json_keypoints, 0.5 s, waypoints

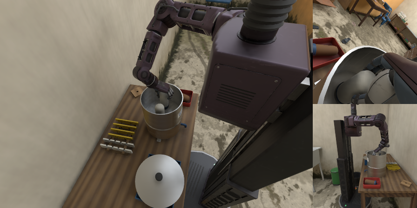R 344 -126 219, 0 0 -100, -83 -56 0, 42, tips 12 12 104, 18 66 105, 3 67 105, -11 61 103, -23 63 92. Base. Camera 70 342 810, 37 -52 -77, -87 -49 -8
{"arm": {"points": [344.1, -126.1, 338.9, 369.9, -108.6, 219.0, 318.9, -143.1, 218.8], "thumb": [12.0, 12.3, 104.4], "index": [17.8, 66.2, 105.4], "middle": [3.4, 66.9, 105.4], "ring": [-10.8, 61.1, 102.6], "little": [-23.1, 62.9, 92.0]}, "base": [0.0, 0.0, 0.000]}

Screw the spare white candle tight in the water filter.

{"arm": {"points": [342.0, -126.0, 338.4, 361.0, -138.7, 218.3, 322.0, -113.1, 218.5], "thumb": [15.2, 39.7, 98.1], "index": [16.7, 53.9, 103.5], "middle": [3.6, 57.6, 103.6], "ring": [-10.8, 60.9, 102.5], "little": [-23.1, 62.7, 92.0]}}
